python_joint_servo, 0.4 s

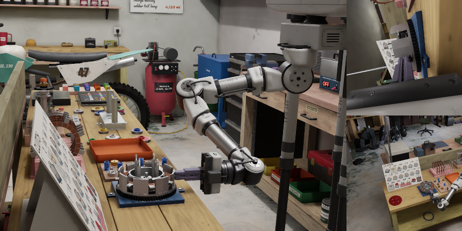R joints 27 83 -128 122 -17 -113 29, 737 130 49, 98 -20 0, 0 0 -100, 1. Torso joints 673. Base. Camera 1329 1306 511, -43 -88 -22, -90 43 2
arm.servo_j([0.476, 1.440, -2.232, 2.133, -0.297, -1.977, 0.507])
arm.gripper.move(0.001)
torso.move(0.673)
base.move(0.000, 0.000, 0.000)

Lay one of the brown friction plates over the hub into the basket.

arm.servo_j([0.498, 1.385, -2.228, 2.110, -0.357, -1.959, 0.471])
arm.gripper.move(0.000)
